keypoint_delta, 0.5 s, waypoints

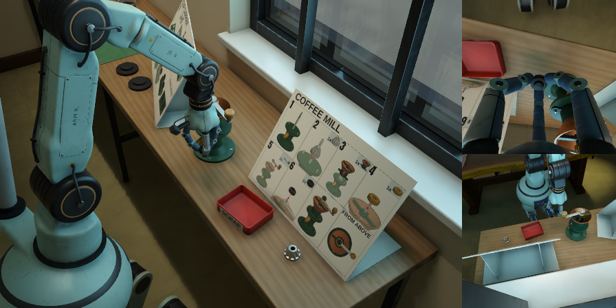R -80 860 969, 0 100 0, -23 0 97, 21, tips 0 -19 147, 16 9 145, -16 9 146. Camera 988, 0 67 74, 100 1 0

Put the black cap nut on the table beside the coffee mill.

R499597496482501516520500485t500516492i482489489m518488489
